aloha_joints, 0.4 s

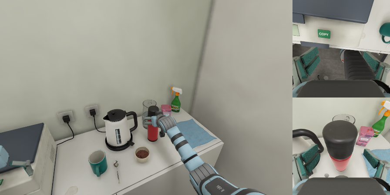R joints 29 26 79 9 -51 17, 610 -441 187, 81 -28 -51, -33 -94 0, 120. L joints 68 0 46 0 -114 0, 552 212 230, 0 0 -100, 0 -100 0, 120. Torso joints 401. Camera 96 -50 706, 72 -47 -50, -54 -84 0
[1.194, 0.000, 0.800, 0.000, -1.995, -0.001, 1.00, 0.504, 0.462, 1.373, 0.157, -0.895, 0.300, 1.00, 0.401]

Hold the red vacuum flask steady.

[1.193, 0.000, 0.802, -0.001, -1.995, -0.001, 1.00, 0.473, 0.398, 1.083, 0.051, -0.429, 0.329, 1.00, 0.401]
